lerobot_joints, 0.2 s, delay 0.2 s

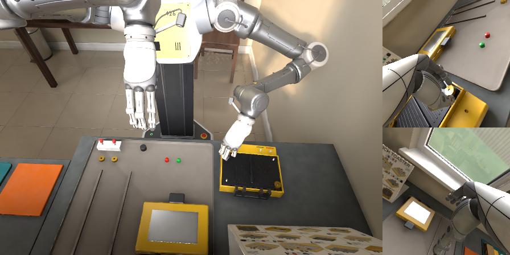R joints 106 40 -66 98 -104 94 -100, 560 38 443, 0 0 -100, 100 0 0, 104, tips 9 -10 133, 25 112 135, 7 113 135, -11 113 131. L joints 6 70 -40 140 31 -54 36, 438 273 76, -1 0 -100, -84 54 1, 23, tips 15 -30 134, 25 -70 135, 7 -69 135, -10 -44 65. Torso joints 723. Base. Camera 949 151 836, -64 -3 -77, -4 100 0
{"right_j1.pos": 106.4, "right_j2.pos": 39.6, "right_j3.pos": -66.5, "right_j4.pos": 97.7, "right_j5.pos": -103.8, "right_j6.pos": 93.7, "right_j7.pos": -100.2, "right_grip.pos": 100, "right_thumb_x.pos": 8.8, "right_thumb_y.pos": -10.0, "right_thumb_z.pos": 133.1, "right_index_x.pos": 24.9, "right_index_y.pos": 112.2, "right_index_z.pos": 134.9, "right_middle_x.pos": 6.5, "right_middle_y.pos": 112.7, "right_middle_z.pos": 135.3, "right_ring_x.pos": -11.4, "right_ring_y.pos": 113.1, "right_ring_z.pos": 131.3, "left_j1.pos": 5.9, "left_j2.pos": 70.1, "left_j3.pos": -39.8, "left_j4.pos": 139.8, "left_j5.pos": 31.4, "left_j6.pos": -53.7, "left_j7.pos": 35.8, "left_grip.pos": 22, "left_thumb_x.pos": 15.2, "left_thumb_y.pos": -30.3, "left_thumb_z.pos": 134.1, "left_index_x.pos": 25.1, "left_index_y.pos": -69.5, "left_index_z.pos": 135.1, "left_middle_x.pos": 7.0, "left_middle_y.pos": -69.3, "left_middle_z.pos": 134.7, "left_ring_x.pos": -10.5, "left_ring_y.pos": -43.8, "left_ring_z.pos": 65.3, "t1.pos": 722.7, "forward.pos": 0.0, "left.pos": 0.0, "turn_left.pos": 0.0}

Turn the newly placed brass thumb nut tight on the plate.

{"right_j1.pos": 106.4, "right_j2.pos": 39.6, "right_j3.pos": -66.6, "right_j4.pos": 97.6, "right_j5.pos": -103.9, "right_j6.pos": 93.7, "right_j7.pos": -100.3, "right_grip.pos": 100, "right_thumb_x.pos": 8.8, "right_thumb_y.pos": -9.9, "right_thumb_z.pos": 133.1, "right_index_x.pos": 24.9, "right_index_y.pos": 112.2, "right_index_z.pos": 134.9, "right_middle_x.pos": 6.5, "right_middle_y.pos": 112.7, "right_middle_z.pos": 135.4, "right_ring_x.pos": -11.4, "right_ring_y.pos": 113.0, "right_ring_z.pos": 131.4, "left_j1.pos": 4.5, "left_j2.pos": 44.2, "left_j3.pos": -40.5, "left_j4.pos": 140.5, "left_j5.pos": -0.3, "left_j6.pos": -99.6, "left_j7.pos": 73.9, "left_grip.pos": 26, "left_thumb_x.pos": 15.0, "left_thumb_y.pos": -29.8, "left_thumb_z.pos": 134.1, "left_index_x.pos": 25.2, "left_index_y.pos": -71.1, "left_index_z.pos": 135.3, "left_middle_x.pos": 7.0, "left_middle_y.pos": -71.9, "left_middle_z.pos": 135.4, "left_ring_x.pos": -10.5, "left_ring_y.pos": -43.8, "left_ring_z.pos": 70.6, "t1.pos": 722.9, "forward.pos": 0.0, "left.pos": 0.0, "turn_left.pos": 0.0}
